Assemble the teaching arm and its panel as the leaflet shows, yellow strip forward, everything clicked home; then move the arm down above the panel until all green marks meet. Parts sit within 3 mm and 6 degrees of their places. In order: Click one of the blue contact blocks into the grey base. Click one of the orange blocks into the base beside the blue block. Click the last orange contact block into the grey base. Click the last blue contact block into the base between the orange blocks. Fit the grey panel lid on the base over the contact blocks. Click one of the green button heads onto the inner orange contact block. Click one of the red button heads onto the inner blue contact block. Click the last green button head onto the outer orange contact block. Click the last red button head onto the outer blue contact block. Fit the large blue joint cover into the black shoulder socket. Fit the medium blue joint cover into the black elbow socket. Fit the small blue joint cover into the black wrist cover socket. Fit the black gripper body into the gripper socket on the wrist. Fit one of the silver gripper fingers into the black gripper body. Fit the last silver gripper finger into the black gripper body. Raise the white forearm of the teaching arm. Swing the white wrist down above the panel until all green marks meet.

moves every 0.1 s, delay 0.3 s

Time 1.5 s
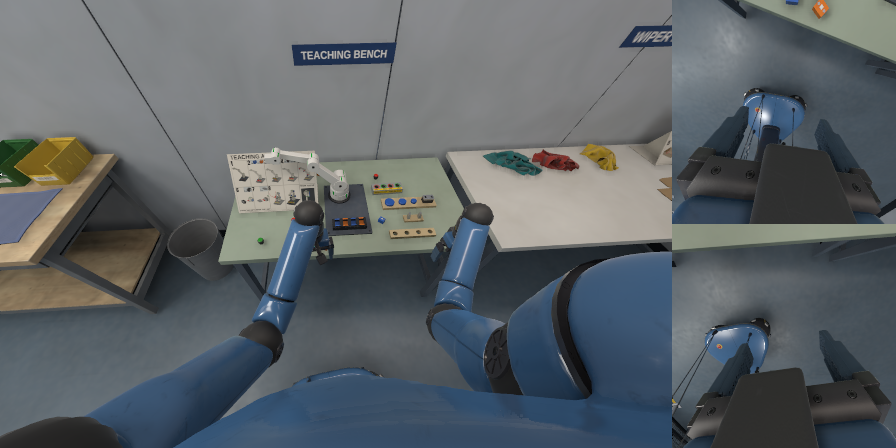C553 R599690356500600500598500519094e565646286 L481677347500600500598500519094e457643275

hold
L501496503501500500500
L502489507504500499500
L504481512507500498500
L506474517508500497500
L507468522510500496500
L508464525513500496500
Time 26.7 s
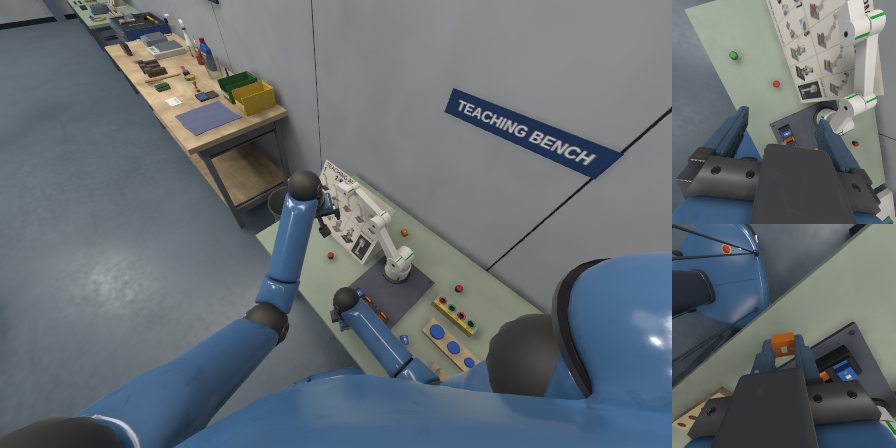C553 R506727309500600500480500598029e554654246 L487649366511594533597483516094e460637283

R512494514500518499500
R512494514500518500500
R513494513501518500500
R513493513501518499500
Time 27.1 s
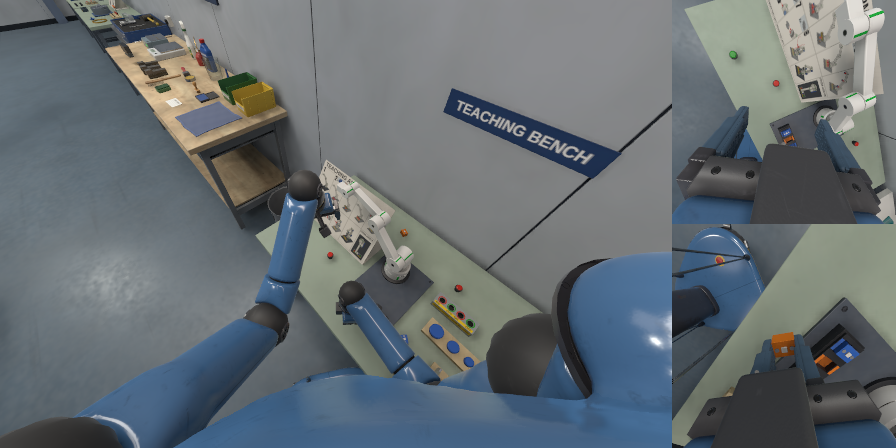C553 R511725314500600500504500600029e552654247 L487649366511594533597483516094e460637283

R513493513500519499500
R513494512500519500500
R513494512500518500500
R512494513500518500500
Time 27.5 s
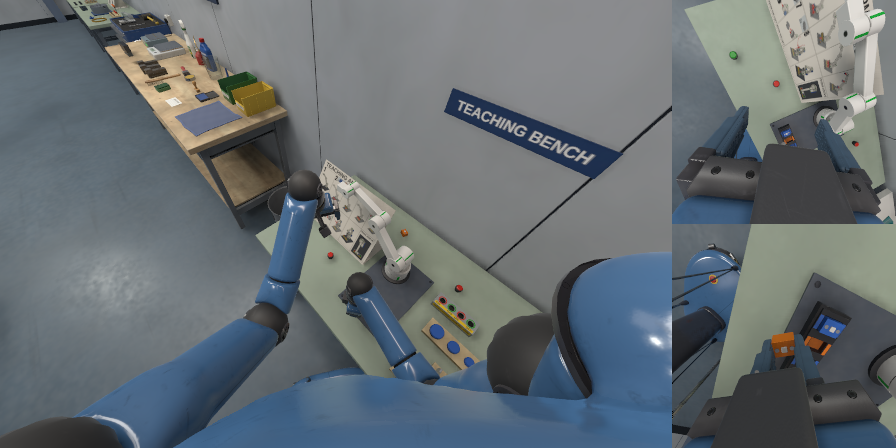C553 R517722320500600500532500595029e551654249 L487649366511594533597483516094e460637283

R512495512500518499500
R510496510500517499500
R508498508500515500500
R506499505500512500500
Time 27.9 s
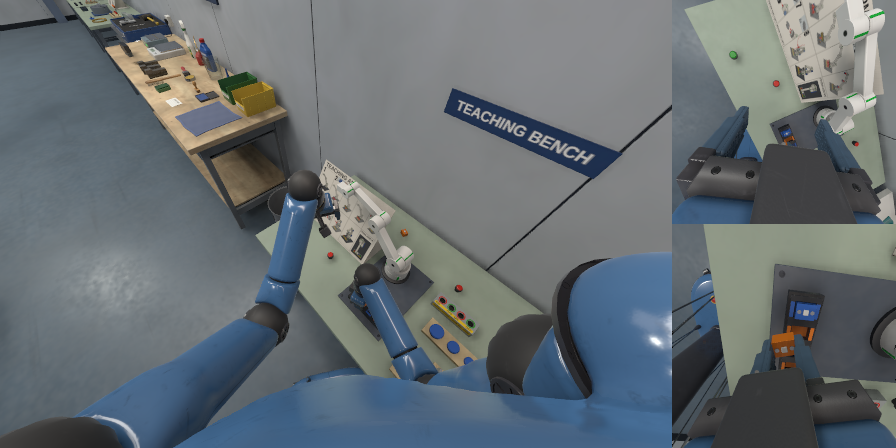C553 R522720325500600500558500581029e550654251 L487649366511594533597483516094e460637283

R504500503500508500500
R502500502500504500500
hold
hold
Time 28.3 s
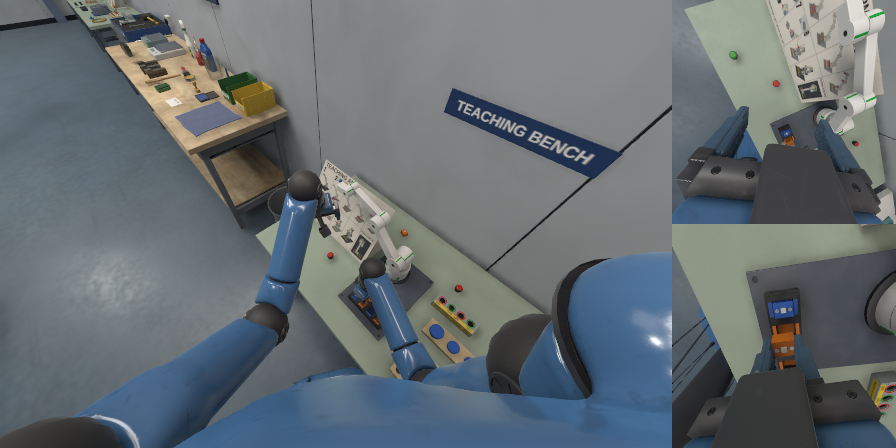C553 R526719329500600500575500567029e549654253 L487649366511594533597483516094e460637283

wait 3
R500500499
hold
R500499499
hold
hold
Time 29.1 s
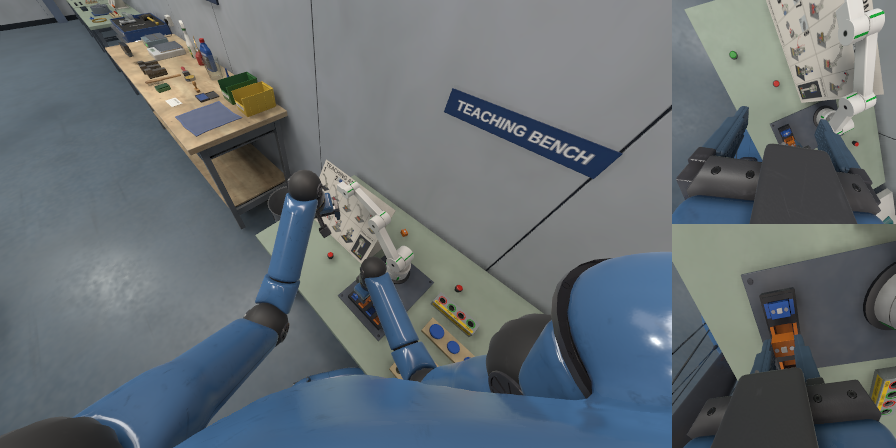C553 R526719329500600500575500566029e549654253 L487649366511594533597483516094e460637283

R501508500
R501516499
R501517499
R500516500501500500500
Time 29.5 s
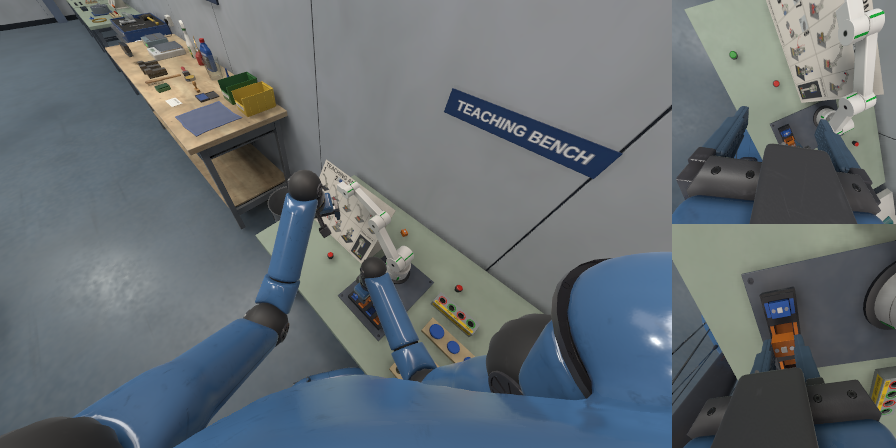C553 R526722329500600499575500566029e549654253 L487649366511594533597483516094e460637283

R500514500
R500511499
R500510499
R500510500
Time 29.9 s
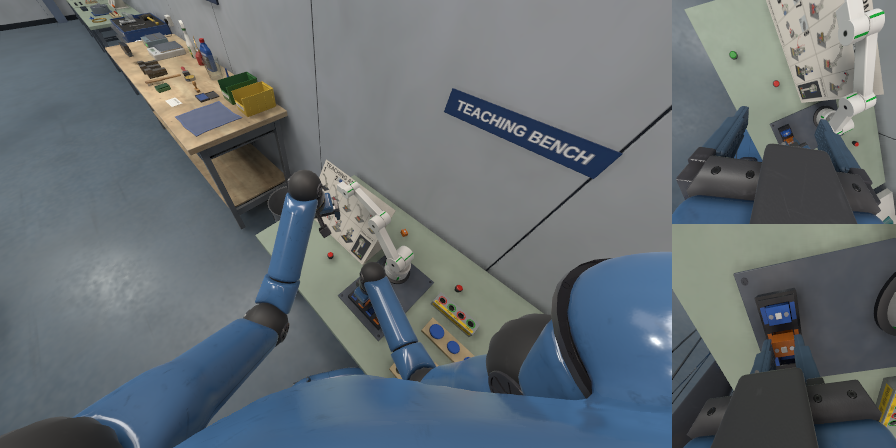C553 R526728328500600500575500566029e549654253 L487649366511594533597483516094e460637283

hold
R500502500
hold
hold
